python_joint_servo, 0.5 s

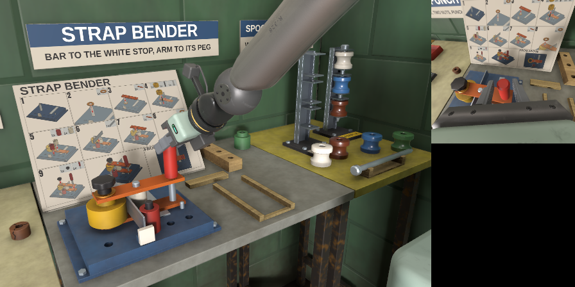R joints -86 33 -49 117 -142 9 -1, 519 370 169, 78 21 -59, 26 -97 0, 40. Torso joints 528. Camera -101 646 404, 80 -50 -33, -54 -84 -2
arm.servo_j([-1.500, 0.579, -0.849, 2.049, -2.486, 0.157, -0.026])
arm.gripper.move(0.040)
torso.move(0.528)

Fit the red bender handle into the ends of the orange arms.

arm.servo_j([-1.853, 0.545, -1.232, 2.097, -2.391, -0.012, -0.103])
